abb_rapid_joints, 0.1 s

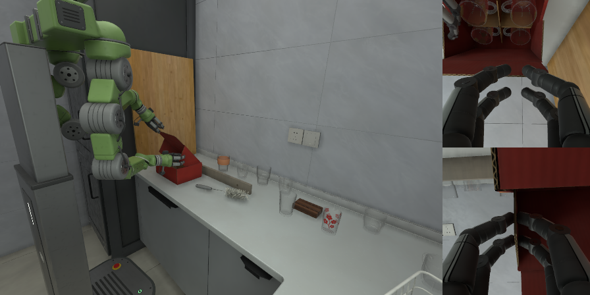R joints -40 -31 23 87 -72 -55 21, 497 -90 155, 98 -14 -16, 14 99 1, 0, tips 18 -8 146, 18 7 147, -18 8 146, -18 -7 146. L joints -21 -47 72 102 25 -107 -45, 471 88 314, 64 -8 -76, 13 99 0, 14, tips 18 15 146, 18 -15 147, -18 -15 146, -18 16 147. Torso joints 773. Base. Camera -278 -951 554, 77 57 -27, 60 -80 4
T_ROB_R: MoveAbsJ [-39.8,-30.5,23.3,87.2,-72.4,-55.1,20.9], vmax, fine, tool0;
T_ROB_R: g_MoveTo 0.0;
T_ROB_R: Set_thumb [18.4,-7.8,145.9];
T_ROB_R: Set_index [18.4,6.9,146.5];
T_ROB_R: Set_middle [-18.4,7.7,145.7];
T_ROB_R: Set_ring [-18.4,-7.0,146.4];
T_ROB_L: MoveAbsJ [-20.9,-46.8,72.3,102.2,25.4,-107.1,-45.5], vmax, fine, tool0;
T_ROB_L: g_MoveTo 13.8;
T_ROB_L: Set_thumb [18.3,15.0,146.3];
T_ROB_L: Set_index [18.4,-14.8,146.7];
T_ROB_L: Set_middle [-18.4,-14.6,146.5];
T_ROB_L: Set_ring [-18.4,15.6,146.8];
Set_torso [773.5];
Set_base [0.0,0.0,0.0];

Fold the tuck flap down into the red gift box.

T_ROB_R: MoveAbsJ [-39.7,-30.4,23.2,87.1,-72.6,-54.9,20.9], vmax, fine, tool0;
T_ROB_R: Set_thumb [18.4,-1.9,143.3];
T_ROB_R: Set_index [17.4,-1.2,143.4];
T_ROB_R: Set_middle [-19.4,-0.4,141.9];
T_ROB_R: Set_ring [-18.4,3.3,141.5];
T_ROB_L: MoveAbsJ [-20.8,-43.5,70.4,98.6,24.2,-104.3,-46.5], vmax, fine, tool0;
T_ROB_L: g_MoveTo 14.0;
T_ROB_L: Set_index [18.4,-14.9,146.6];
T_ROB_L: Set_middle [-18.4,-14.3,146.5];
T_ROB_L: Set_ring [-18.4,16.2,146.8];
